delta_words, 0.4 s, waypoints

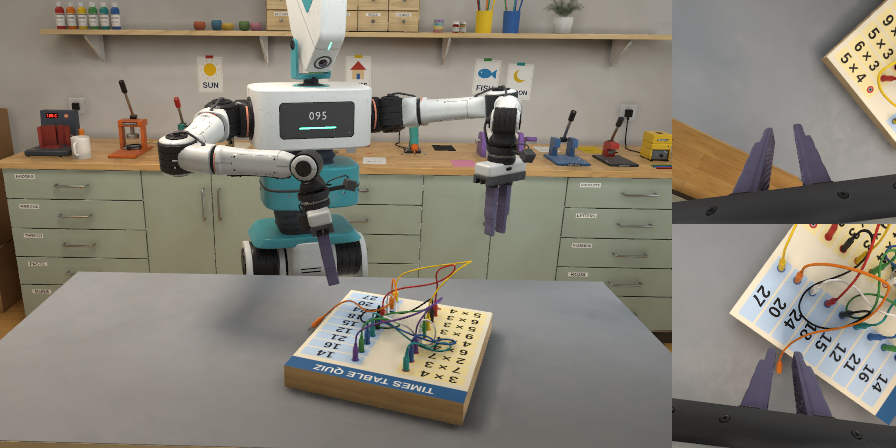R -4 533 1283, 22 98 -4, 11 -7 -99, 23. L 387 459 1413, 0 100 0, -82 0 -57, 28. Base. Camera 660, 0 30 95, 100 -1 0

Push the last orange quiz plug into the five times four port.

R left 35 down 44 near 7 tipaway 2 ccw 6 tipleft 8 L right 0 tipaway 0 B500500500
